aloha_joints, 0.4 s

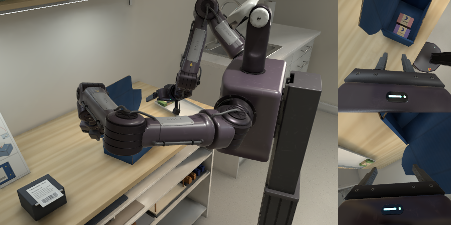R joints 137 11 -144 135 -71 -30 71, 480 -231 175, 72 -37 -58, 61 74 29, 102. L joints 107 48 -107 95 -58 25 63, 550 133 170, 9 -48 -87, -99 -16 -1, 40. Torso joints 736. Base. Camera -35 983 850, 31 -81 -49, -93 -36 1
[1.868, 0.829, -1.872, 1.654, -1.009, 0.441, 1.107, 0.36, 2.384, 0.198, -2.514, 2.360, -1.247, -0.516, 1.247, 0.92, 0.736, 0.000, 0.000, 0.000]

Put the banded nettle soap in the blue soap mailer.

[1.868, 0.831, -1.872, 1.655, -1.009, 0.440, 1.106, 0.36, 2.419, 0.712, -2.561, 2.257, -1.114, -0.456, 0.447, 0.92, 0.736, 0.000, 0.000, 0.000]
